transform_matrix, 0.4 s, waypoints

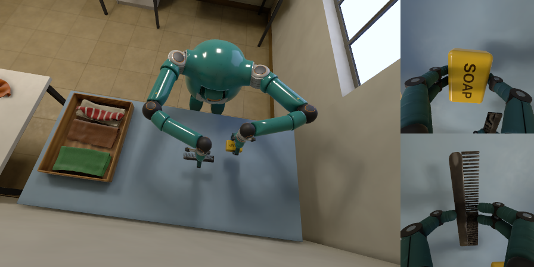R 531 -28 102, -1 0 -100, -100 -4 1, 34, tips 0 -26 129, 12 24 130, -12 24 130. L 436 165 121, 0 0 -100, 100 9 0, 59, tips 0 40 145, 12 -36 147, -12 -37 147. Base. Camera 805 -89 1117, -38 4 -92, -13 99 10
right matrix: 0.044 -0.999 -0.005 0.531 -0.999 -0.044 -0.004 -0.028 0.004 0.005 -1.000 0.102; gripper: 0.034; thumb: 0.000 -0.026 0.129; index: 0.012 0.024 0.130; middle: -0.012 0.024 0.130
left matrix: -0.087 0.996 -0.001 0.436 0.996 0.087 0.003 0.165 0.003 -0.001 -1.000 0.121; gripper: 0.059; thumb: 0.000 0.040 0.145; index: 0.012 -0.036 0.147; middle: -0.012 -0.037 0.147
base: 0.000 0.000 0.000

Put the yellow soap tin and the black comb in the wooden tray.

right matrix: 0.000 -1.000 -0.005 0.588 -1.000 0.000 -0.002 -0.109 0.002 0.005 -1.000 0.104; gripper: 0.019; thumb: 0.000 -0.024 0.128; index: 0.012 0.022 0.129; middle: -0.012 0.022 0.130
left matrix: -0.014 1.000 0.004 0.454 1.000 0.014 0.000 0.021 0.000 0.004 -1.000 0.124; gripper: 0.044; thumb: 0.000 0.014 0.139; index: 0.012 -0.015 0.143; middle: -0.012 -0.017 0.143
